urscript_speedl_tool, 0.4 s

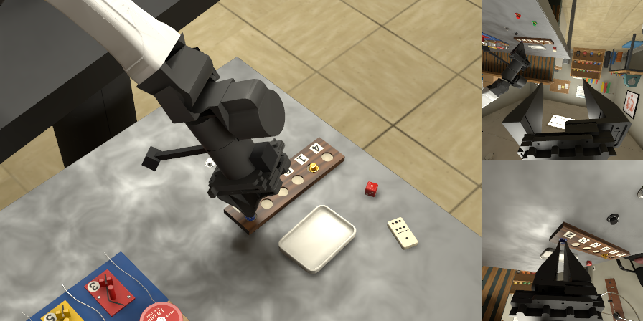R 2 927 667, 48 86 -16, 35 -2 94, 8. L 47 783 1068, 44 39 -81, 81 22 54, 75. Camera 952, -1 78 63, 100 1 0

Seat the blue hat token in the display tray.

speedl(in_tool([0.000, 0.000, 0.000, 0.00, 0.00, 0.00]), a=5) # right
rq_move(174) # right
speedl(in_tool([0.000, 0.000, 0.000, 0.00, 0.00, 0.00]), a=5) # left
rq_move(0) # left
